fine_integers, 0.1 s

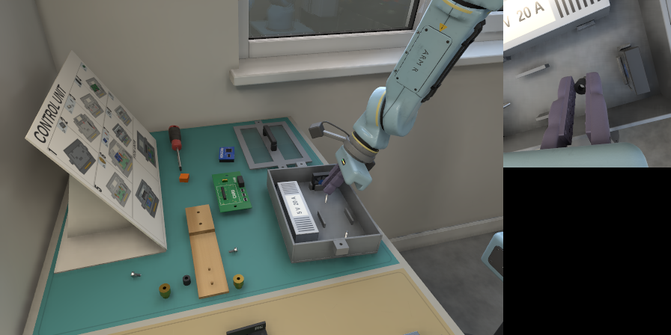R 429 -299 52, 48 -12 -87, -25 -97 -1, 12. Base. Camera 739 226 495, -21 -80 -57, -97 25 1
42930,-29917,5197,29556,-3837,7868,1156,0,0,0

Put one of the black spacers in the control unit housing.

43019,-29872,5097,29555,-3846,7873,919,-1,0,0
